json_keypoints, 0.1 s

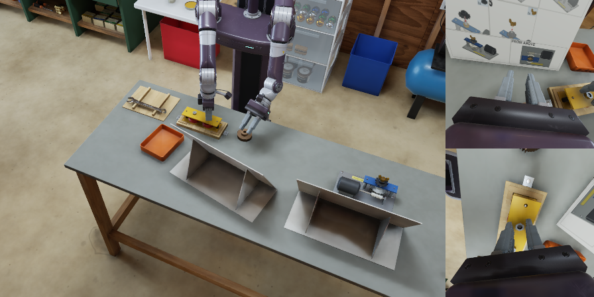R 530 29 83, 1 1 -100, 91 42 1, 27. L 574 224 120, 80 -22 -56, -27 -96 0, 28. Base. Camera 1766 626 1452, -60 -26 -76, -40 92 1
{"right": {"points": [528.5, 27.8, 203.2, 508.6, 18.7, 82.8, 551.3, 38.4, 83.5]}, "left": {"points": [478.2, 250.3, 186.2, 567.9, 200.6, 119.5, 580.8, 246.8, 119.6]}, "base": [0.0, 0.0, 0.000]}

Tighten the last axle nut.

{"right": {"points": [529.5, 27.3, 203.2, 516.4, 9.6, 82.9, 544.2, 47.5, 83.5]}, "left": {"points": [478.3, 250.4, 186.2, 568.0, 200.7, 119.4, 580.9, 246.9, 119.6]}, "base": [0.0, -0.1, 0.000]}
